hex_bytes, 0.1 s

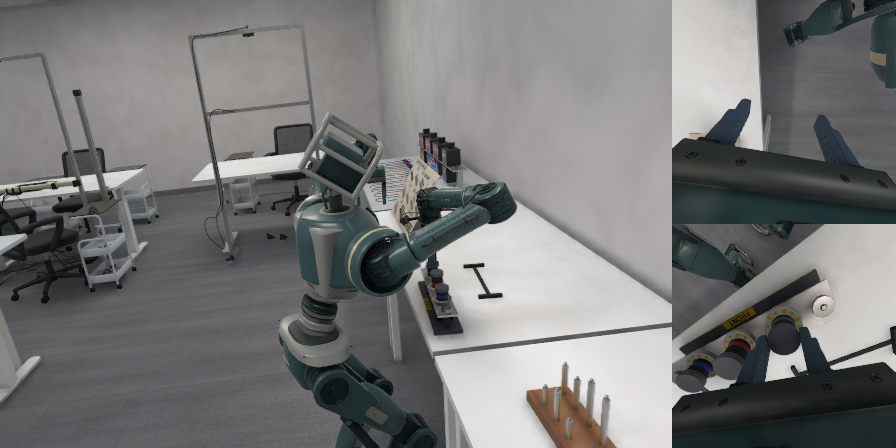R 237 629 1399, 0 100 0, 29 0 96, 38. L 74 486 1646, -1 100 0, -99 -1 14, 80. Base. Camera 747, -3 32 95, 99 11 0

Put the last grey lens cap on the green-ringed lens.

80580181E800800800FE580080080080080080045B800800800
